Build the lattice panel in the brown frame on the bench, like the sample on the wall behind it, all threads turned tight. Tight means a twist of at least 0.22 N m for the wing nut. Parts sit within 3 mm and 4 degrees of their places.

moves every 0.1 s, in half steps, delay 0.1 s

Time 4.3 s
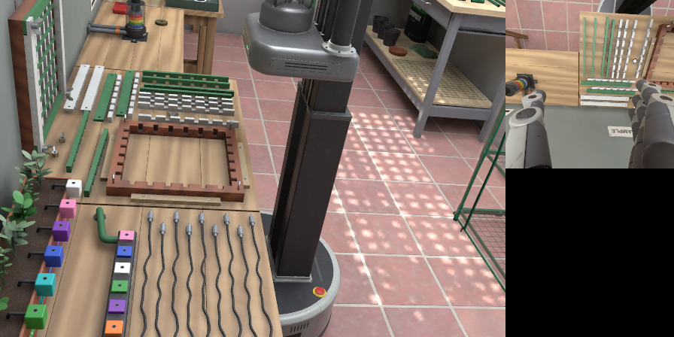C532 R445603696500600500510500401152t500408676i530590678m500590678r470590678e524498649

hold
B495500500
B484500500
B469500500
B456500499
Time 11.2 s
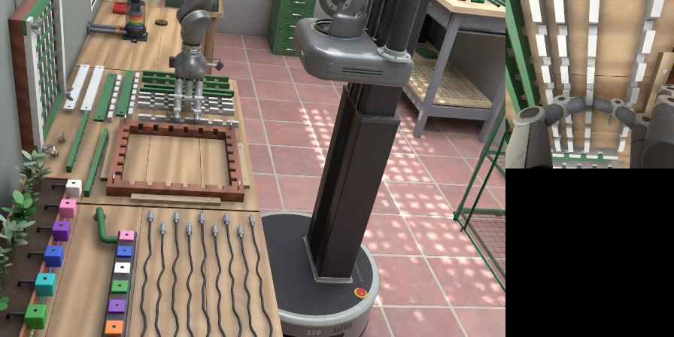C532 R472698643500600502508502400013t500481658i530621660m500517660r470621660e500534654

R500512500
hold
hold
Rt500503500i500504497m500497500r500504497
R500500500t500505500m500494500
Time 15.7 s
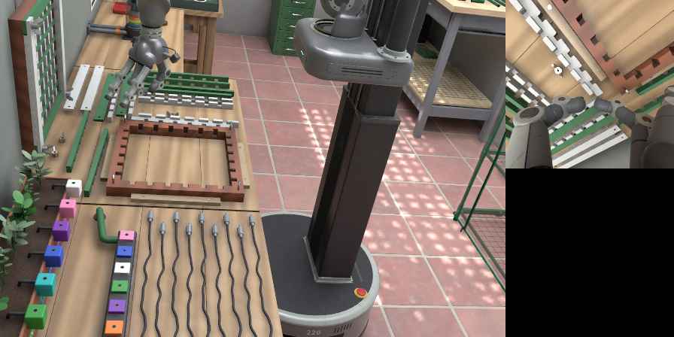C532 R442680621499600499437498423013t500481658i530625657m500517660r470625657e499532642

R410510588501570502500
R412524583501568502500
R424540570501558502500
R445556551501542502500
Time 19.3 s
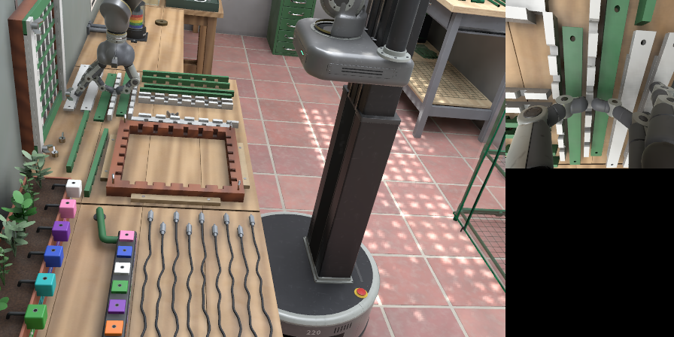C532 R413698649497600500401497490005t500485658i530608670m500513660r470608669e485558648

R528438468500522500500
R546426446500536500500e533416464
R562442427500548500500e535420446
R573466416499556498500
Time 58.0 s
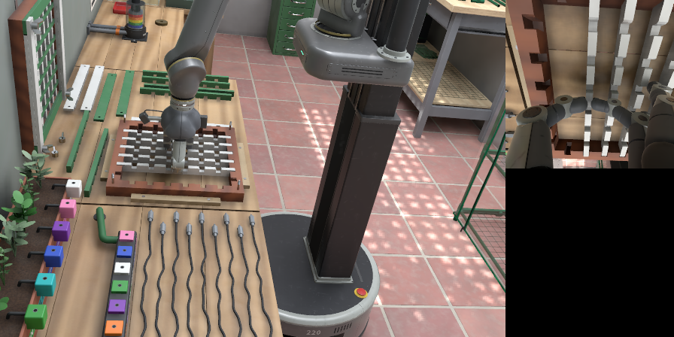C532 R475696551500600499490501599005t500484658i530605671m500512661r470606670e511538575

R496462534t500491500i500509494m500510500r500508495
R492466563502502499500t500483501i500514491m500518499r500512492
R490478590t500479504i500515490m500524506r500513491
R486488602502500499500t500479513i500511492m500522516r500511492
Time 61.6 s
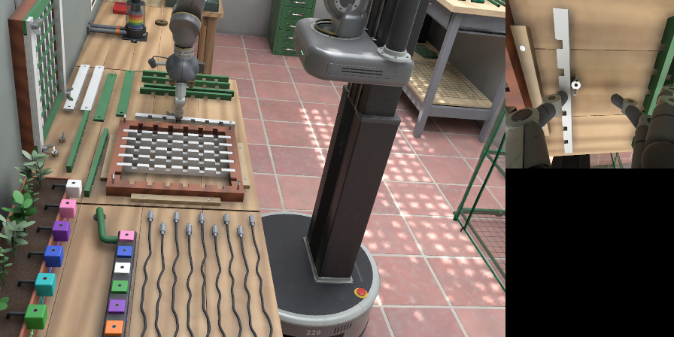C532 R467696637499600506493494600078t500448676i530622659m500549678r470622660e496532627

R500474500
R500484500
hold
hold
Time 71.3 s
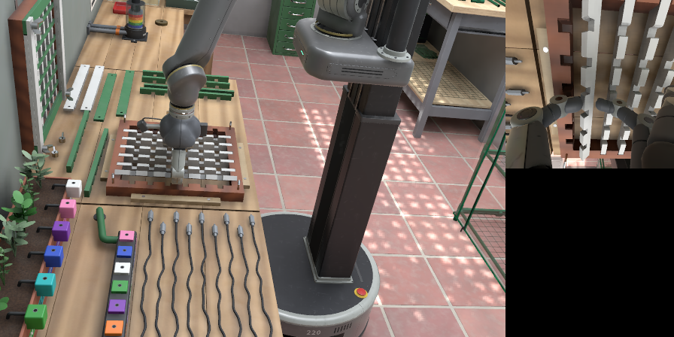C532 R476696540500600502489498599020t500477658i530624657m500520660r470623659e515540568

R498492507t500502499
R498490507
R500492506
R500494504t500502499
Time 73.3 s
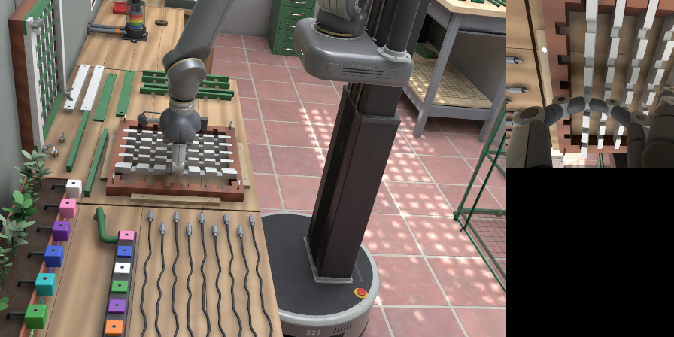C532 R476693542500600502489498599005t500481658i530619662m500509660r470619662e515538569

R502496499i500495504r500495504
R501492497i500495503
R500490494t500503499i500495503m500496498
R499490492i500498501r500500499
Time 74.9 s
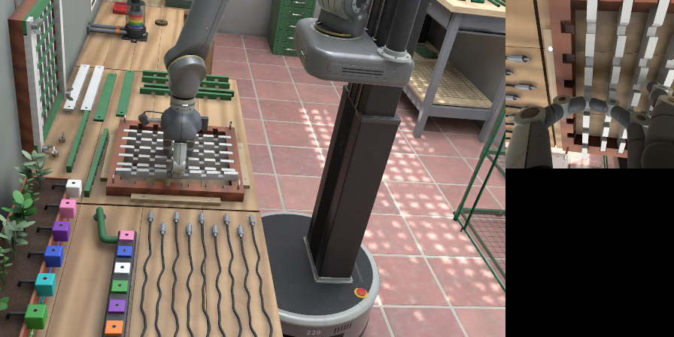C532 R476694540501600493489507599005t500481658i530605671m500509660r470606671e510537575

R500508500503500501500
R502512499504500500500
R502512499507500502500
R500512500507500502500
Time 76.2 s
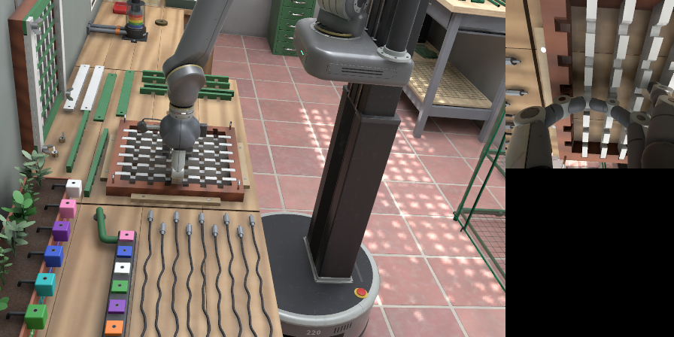C532 R476698541500600498489502599005t500481658i530605671m500509660r470606671e512541570

R500472522t500497500i500502499m500505500r500502499
R496470545502500499500t500498500i500511493m500507500r500510493
R495480581t500500499i500513491r500513491
R493492614502500499500t500501500i500513491r500513491e477472562
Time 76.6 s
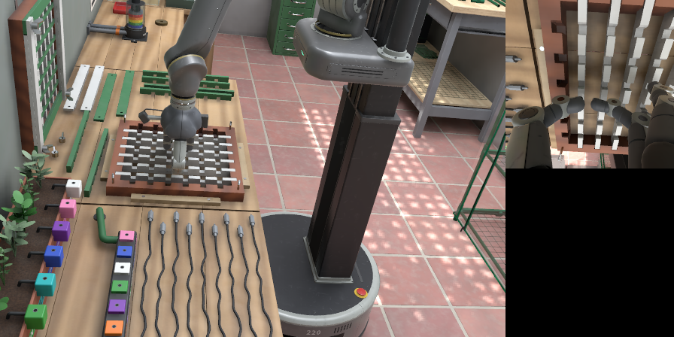C532 R476692545500600499489501599011t500479658i530607669m500513660r470608669e513536574

R493498631503500501500i500510493r500510492e472476571
R492500636504500500500i500507495r500507495e472482573
R492500636i500504496
R492500636504500499500r500502498
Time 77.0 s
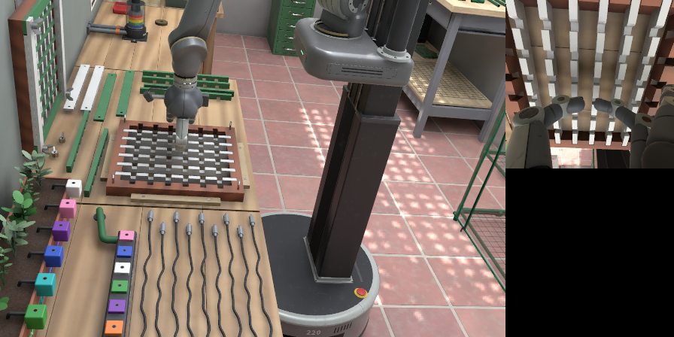C532 R474691573499600500489500599014t500480658i530623659m500517660r470622659e508530589

R492500636504502500500i500502498
R492500636504500500500i500503497
R492500636504500500500i500503497r500501499
R493500638i500505496
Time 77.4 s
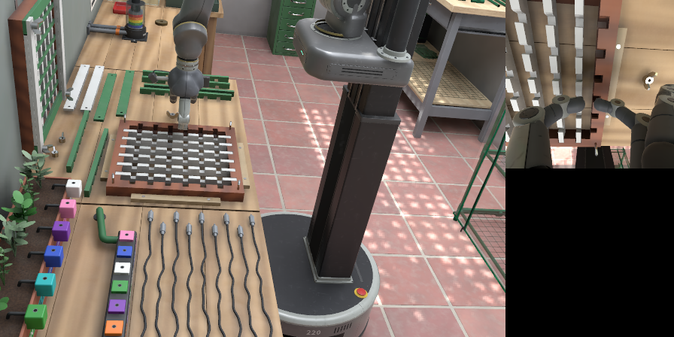C532 R473691603499600503489497599014t500480658i530621660m500517660r470624657e503528607

R492500636504500500500i500503497
R492500636
R492500636504502500500i500505496
R491500638504502500500i500505496e502506589
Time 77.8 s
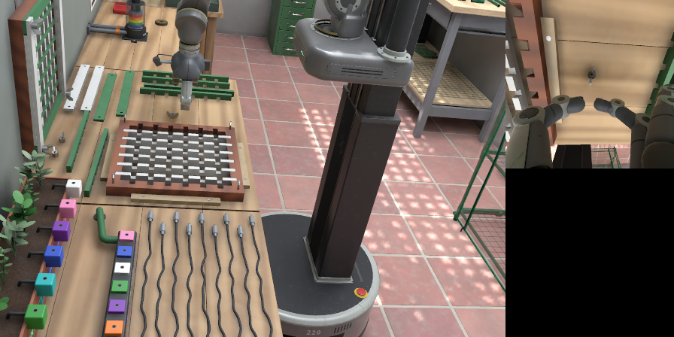C532 R471691634499600505489495599014t500480658i530620661m500517660r470625657e500528627

R493504631504500500500e502512589
R494510622504500500500
R497514591
R497514555
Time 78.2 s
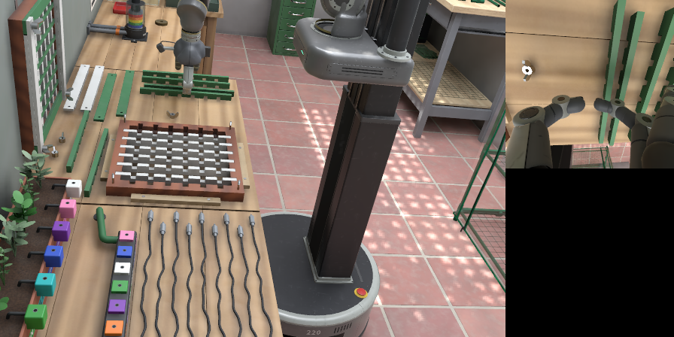C532 R469692664499600508490492599014t500480658i530624657m500517660r470625657e501530647

R497508525
hold
hold
hold
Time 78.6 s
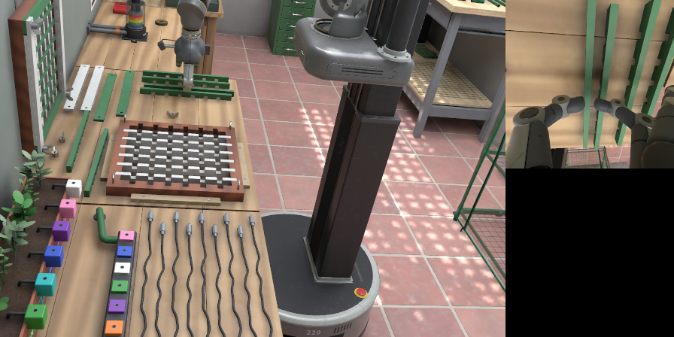C532 R469694672499600508490492599014t500480658i530625657m500517660r470625657e501533652

R500504500
R500512500
R500520500
R502524499502500499500
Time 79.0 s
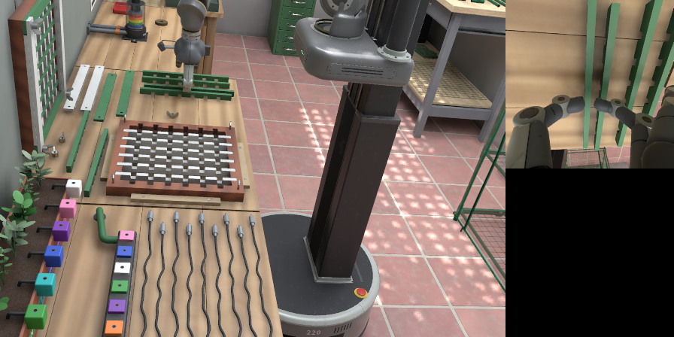C532 R469696671499600508490492599014t500480658i530625657m500517660r470625657e500534652

R502520499
R500514500
R500506500
R500502500
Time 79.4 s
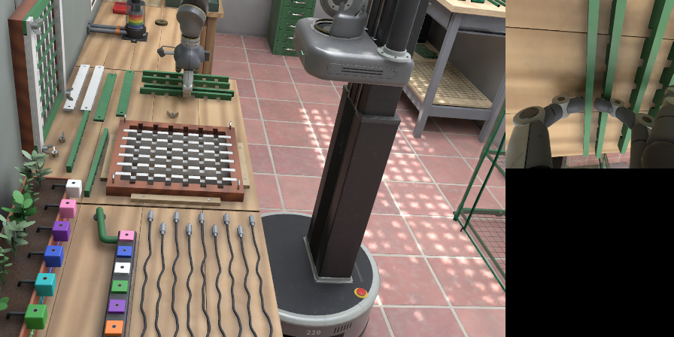C532 R469700671499600509490491599014t500480658i530625657m500517660r470625657e497537651

hold
Rt500504500m500496501
Rt500505500
Rt500505500m500495500
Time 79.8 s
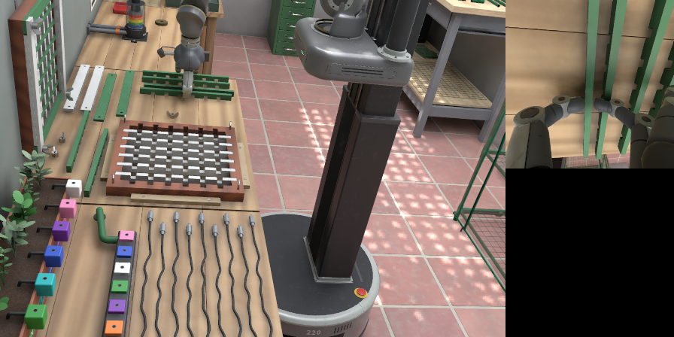C532 R469700671499600509490491599010t500481658i530625657m500515660r470625657e497537651

Rt500504500m500495500
Rt500500499m500498499
Rt500501498i500497503m500496497r500497503
R500500500i500493506m500496497r500494505
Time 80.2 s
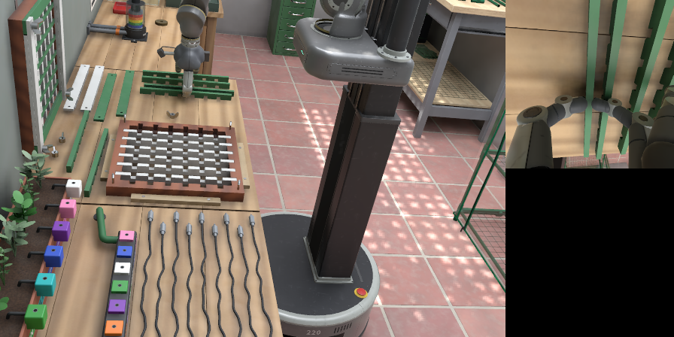C532 R469700671499600509490491599006t500484658i530625657m500513661r470625657e497537651

R500494500t500503499i500493506m500496498r500493506
R500486500i500493506r500492506
Ri500493505r500492506
R502496499i500495504r500492506
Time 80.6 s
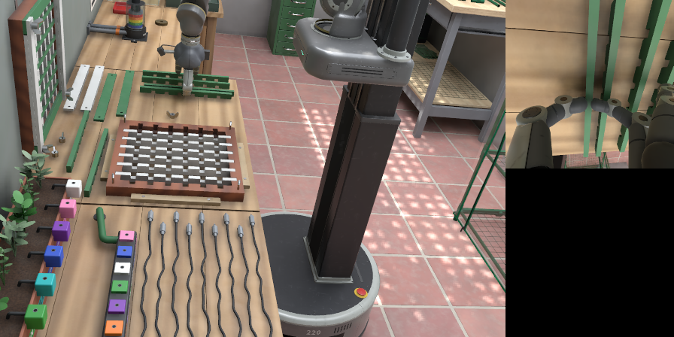C532 R469698671499600509490491599005t500484658i530617663m500512660r470617663e498536651

Rr500493505
Ri500497502r500493505
R499496498500498500500i500499500
R501484485500494500500
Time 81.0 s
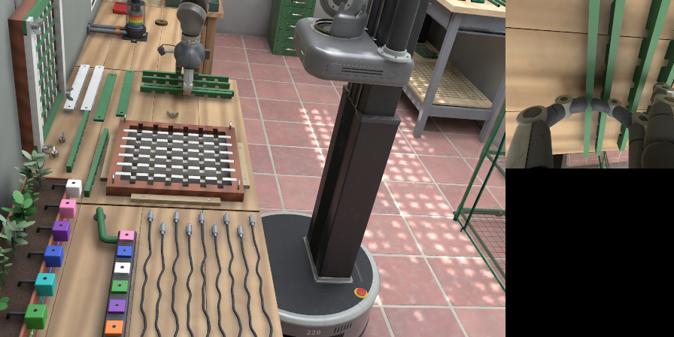C532 R469698671499600509490491599005t500484658i530612668m500512660r470608669e498536651

R502468467500486500500i500498501r500498501
R506456438498474501500i500495503
R509456413497462499500
R510472398499456498500i500495503
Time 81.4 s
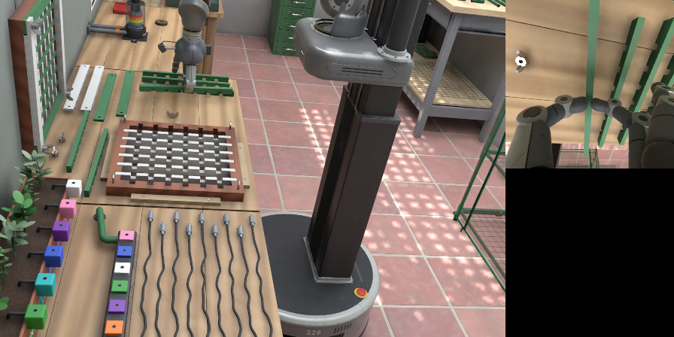C532 R470691661498600508474492596005t500484658i530609669m500512660r470605671e501530646

R511490391499452498500
R512500388499452498500
R511500389497452499500
R511500389497452499500
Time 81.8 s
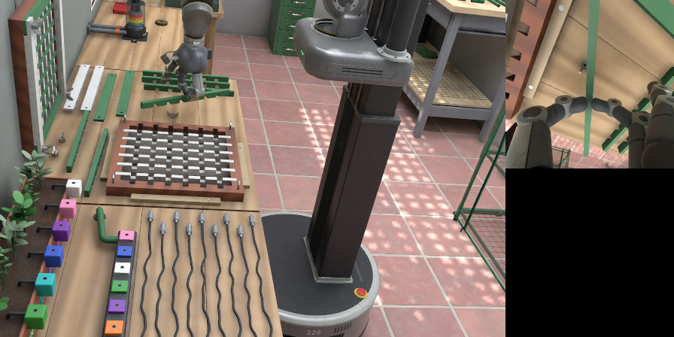C532 R472688636496600506441492580005t500484658i530606671m500512660r470605671e503525631

R509500391499452498500
R509500391499454498500e505500447
R511500391499454496500e505502453
R511500391499452496500e506504448
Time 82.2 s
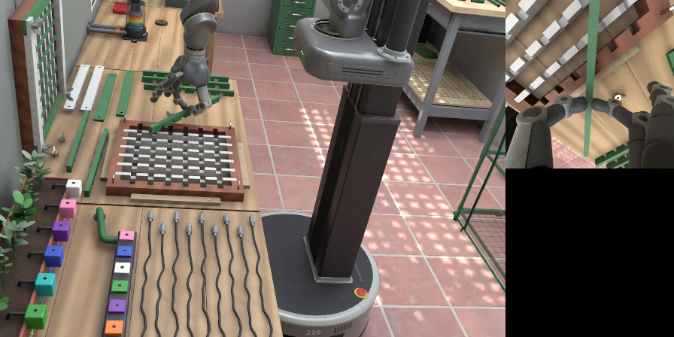C532 R475688612495600504416494553005t500484658i530606671m500512660r470605671e504524617

R511502389497452499500e504506449
R511502389497452499500
R509500391499454498500
R509506396499456498500
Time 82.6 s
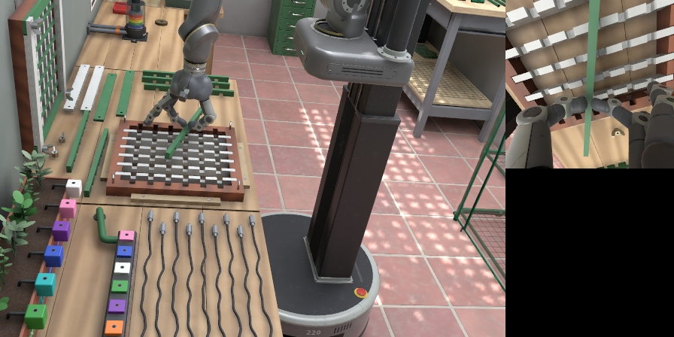C532 R477689587496600502402496519005t500484658i530606671m500512660r470605671e505525605

R511512406499458498500
R508514431499470498500
R503510458500482500500
R500506483498492501500
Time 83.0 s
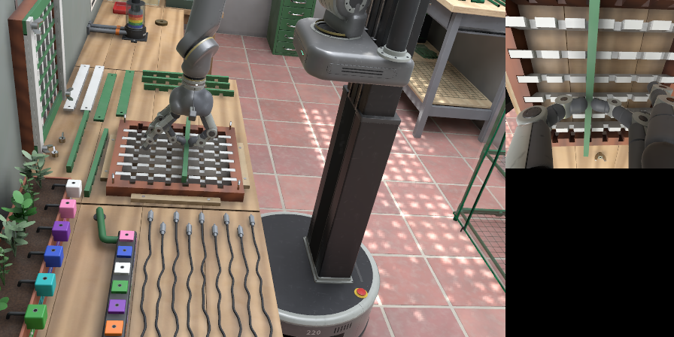C532 R479691568497600501400497492005t500484658i530606671m500512660r470605671e505530596

R500502496
hold
R501500502500500500500
hold
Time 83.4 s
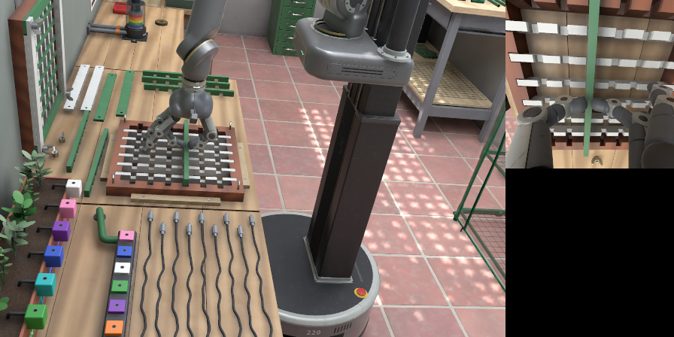C532 R479692567496600500401497489005t500484658i530606671m500512660r470605671e505530594

R500504504
R498508507
R498508505
R498506501
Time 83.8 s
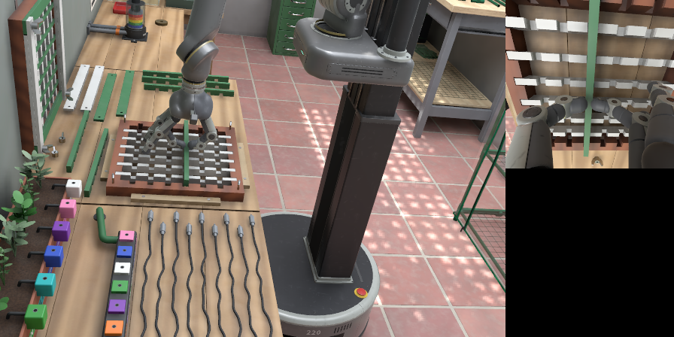C532 R479693568497600501401497489005t500484658i530606671m500512660r470605671e504531594

R499504496
R500504494
R501506497t500503498m500497500
R501510502
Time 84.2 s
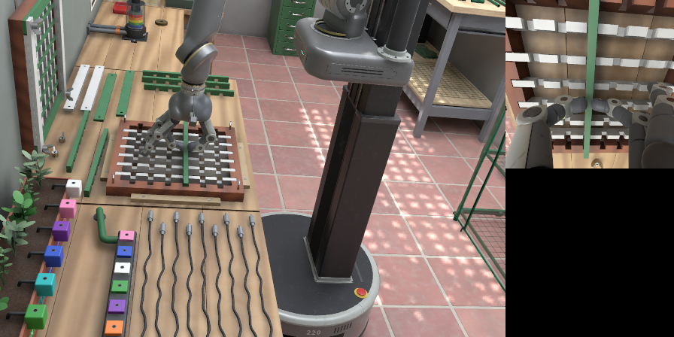C532 R479694567497600501401497489005t500484658i530606671m500512660r470605671e504532593

R501512502499500503500
R500512500m500496498
R500512500
R500512500500500500500
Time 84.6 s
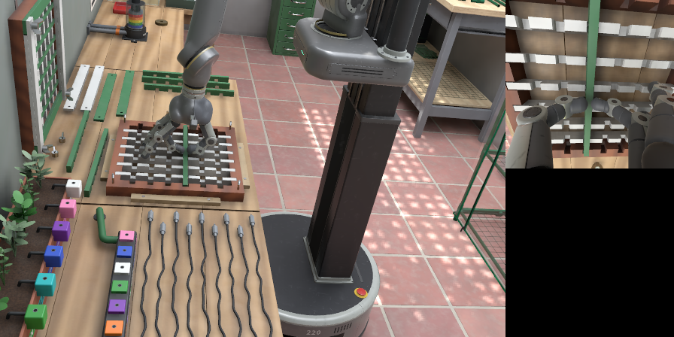C532 R479696567495600500401495490005t500484658i530606670m500512661r470606671e504534591

hold
hold
hold
hold
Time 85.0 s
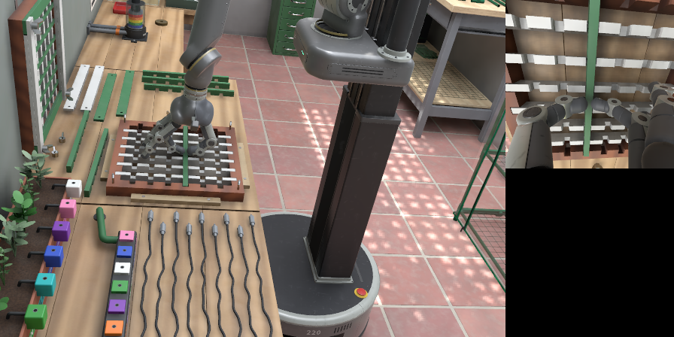C532 R479697567493600500401493490005t500484658i530607670m500512661r470606670e505534588

R500502500t500501500i500499500m500499500r500499500
R500494500t500499500i500501500m500501500r500501500
R500486504500498496500t500497500i500501500m500502500r500501500
R500476522501492497500t500496500i500500501m500504500r500500501
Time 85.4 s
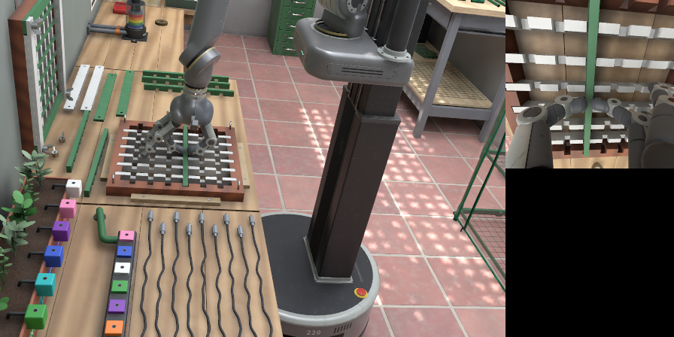C532 R479696567494600500401494489005t500484658i530607670m500512661r470607670e505533589

R498472544501484497500i500505497m500505500r500505497
R494480578499470498500i500511492m500504499r500510492
R491492611499456498500i500513490m500502499r500513490
R491500626499450498500e477494612
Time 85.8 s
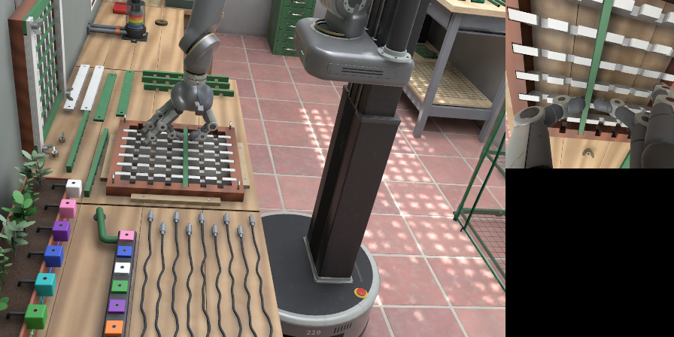C532 R477691581495600499404495472013t500481658i530614666m500517661r470613666e504529600

R493500625499450498500i500507494r500508493e482498620
R492500617500454500500i500505496r500505496e492500617
R493500610502456499500e499502614
R494500605502458499500e505506614
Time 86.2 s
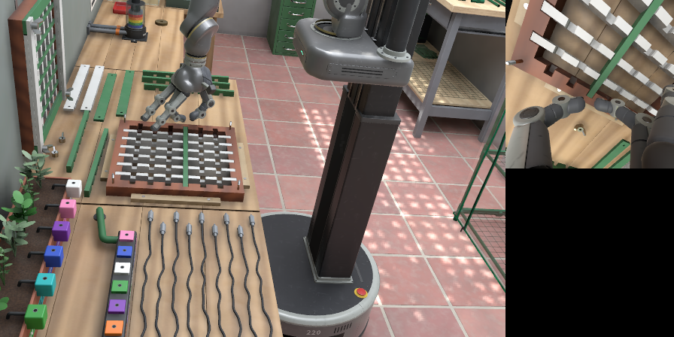C532 R476691607496600497422495438014t500480658i530624658m500517660r470624658e500527625

R494500605500460500500e512508615
R493500604499460498500e521512614
R491500604502458499500e529516613
R492500606502458499500e537518612
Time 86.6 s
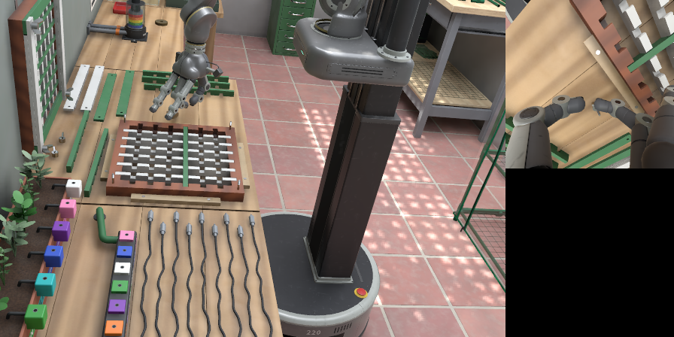C532 R474691631498600496446496416014t500480658i530625657m500517660r470624657e503529651

R492500608500458500500
R492500612500456500500
R493502616502454499500
R492506619502452499500
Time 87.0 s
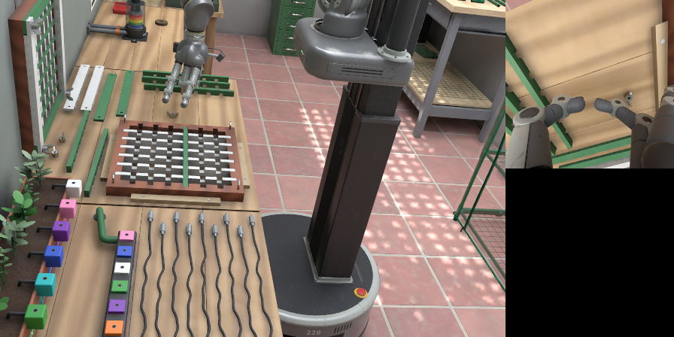C532 R472691655499600496477496403014t500480658i530625657m500517660r470624657e513534676

R491512615500454500500
R493514588500464500500
R497512555503478501500
R498506522503490501500
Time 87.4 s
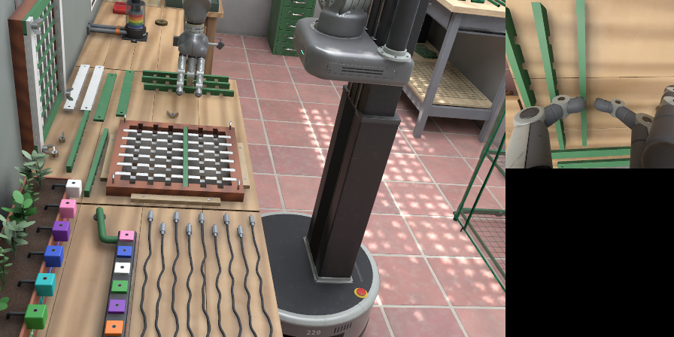C532 R471694678501600496507496400014t500480658i530625657m500517660r470624657e523541692

R498502505
hold
hold
hold
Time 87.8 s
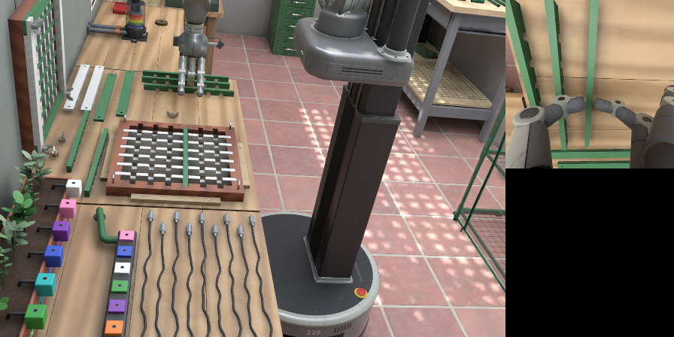C532 R471694679501600497510496401014t500480658i530625657m500517660r470624657e524543693

hold
R500506500
R499512498
R501520497
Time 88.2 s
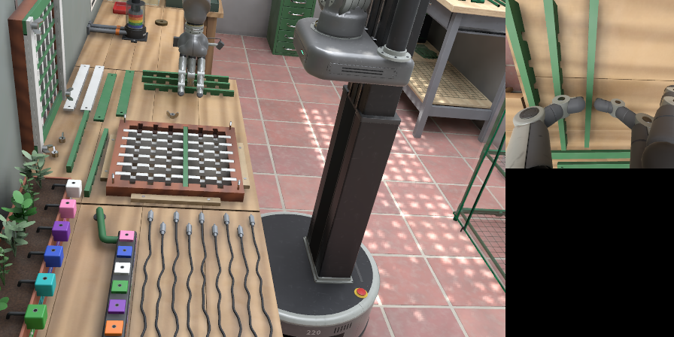C532 R471695679500600497510497401014t500480658i530625657m500517660r470624657e523543693

R502524499e492520507
R502520499
R502514499
R500506500
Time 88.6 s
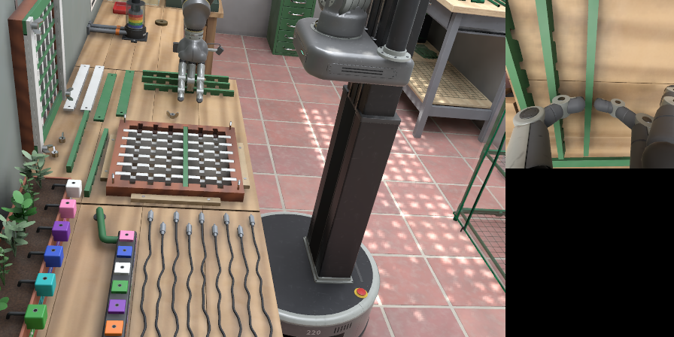C532 R471700679501600497510497401014t500480658i530625657m500517660r470624657e521546694

R499502498500498500500
hold
Rt500505500m500495500
hold
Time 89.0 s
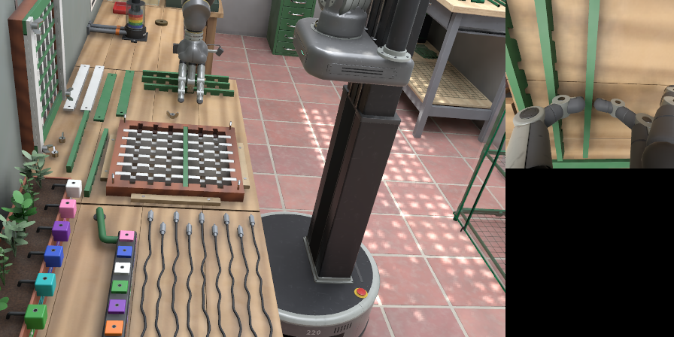C532 R471700679501600497511497401014t500480658i530625657m500517660r470624657e521547694

Rt500505500m500495500
Rt500504500m500495500
Rt500500499m500498498
R500500500t500501498i500496503m500496497r500497503
R500496500i500494505r500494505
